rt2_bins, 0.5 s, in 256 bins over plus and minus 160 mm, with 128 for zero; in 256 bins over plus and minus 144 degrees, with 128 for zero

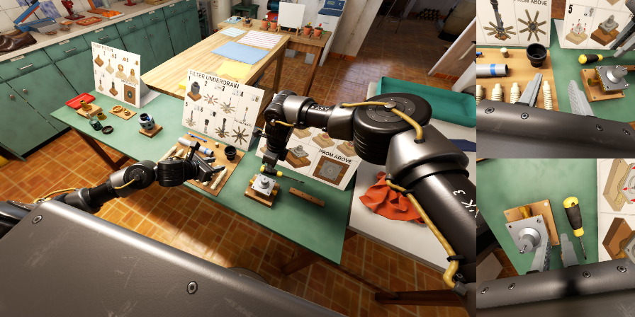R 558 35 116, 0 0 -100, 99 -17 0, 19. L 494 238 130, 74 -36 -57, -44 -90 0, 46. Base. Camera 121 26 703, 58 20 -79, 32 -95 0

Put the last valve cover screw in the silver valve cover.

0 118 39 112 128 128 128 212 128 128 128 128 128 128 149 128 128 128
